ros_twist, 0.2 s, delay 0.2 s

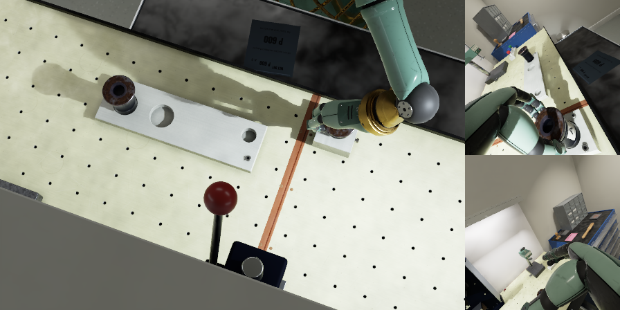R 337 112 440, 23 91 -36, 96 -28 -9, 81, tips 13 -10 103, 18 89 104, 3 90 105. L 295 504 82, -12 -7 -99, -89 44 8, 43, tips 15 -8 104, 19 -65 105, 4 -64 105. Camera 573 786 1182, -9 -27 -96, -91 42 -3

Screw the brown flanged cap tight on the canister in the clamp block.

right_twist: {linear: {x: 0.000, y: 0.000, z: 0.000}, angular: {x: 0.00, y: 0.00, z: 0.00}}
right_gripper: {position: 0.081}
right_thumb: {thumb_x: 0.000, thumb_y: 0.000, thumb_z: 0.000}
right_index: {index_x: 0.000, index_y: 0.000, index_z: 0.000}
right_middle: {middle_x: 0.000, middle_y: 0.000, middle_z: 0.000}
left_twist: {linear: {x: -0.009, y: -0.009, z: -0.001}, angular: {x: 0.07, y: -0.13, z: 0.02}}
left_gripper: {position: 0.028}
left_thumb: {thumb_x: -0.002, thumb_y: 0.083, thumb_z: 0.034}
left_index: {index_x: 0.003, index_y: -0.050, index_z: 0.016}
left_middle: {middle_x: -0.001, middle_y: -0.016, middle_z: 0.010}
